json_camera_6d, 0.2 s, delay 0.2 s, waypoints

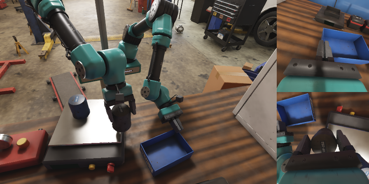R -60 79 538, 16 94 31, -91 26 -33, 75. L 175 160 641, 40 81 -44, -90 27 -34, 2. Camera 1431, 3 -75 -66
{"right": {"position": [-0.060, 0.079, 0.538], "rotation": [0.395, 0.232, -0.889, -0.906, 0.262, -0.334], "gripper": 0.075}, "left": {"position": [0.175, 0.160, 0.641], "rotation": [0.158, -0.530, -0.833, -0.902, 0.265, -0.341], "gripper": 0.002}}

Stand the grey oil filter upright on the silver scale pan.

{"right": {"position": [-0.143, 0.074, 0.556], "rotation": [0.430, 0.224, -0.874, -0.886, 0.290, -0.361], "gripper": 0.058}, "left": {"position": [0.175, 0.162, 0.642], "rotation": [0.162, -0.532, -0.831, -0.905, 0.255, -0.340], "gripper": 0.000}}
